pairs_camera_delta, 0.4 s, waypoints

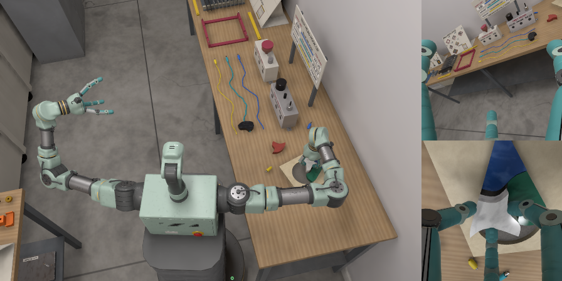R 482 105 1689, 6 52 85, -20 84 -50, 38, tips 0 -30 146, 26 15 146, -18 10 146. L -460 -183 1478, 86 -29 42, 47 77 -42, 142, tips 0 82 147, 71 -41 147, -71 -41 147. Base. Camera 1575, -5 -52 -85

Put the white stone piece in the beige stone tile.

R: position x=+1 y=+4 z=+7 rotation rx=-0.4 ry=-0.5 rz=+0.3 grip=-15 thumb thumb_x=+0 thumb_y=+8 thumb_z=-3 index index_x=-12 index_y=-7 index_z=-4 middle middle_x=+10 middle_y=-5 middle_z=-4 | L: position x=+0 y=+0 z=+0 rotation rx=+0.1 ry=+0.0 rz=+0.0 | base forward=+0 left=+0 turn_left=+0.0
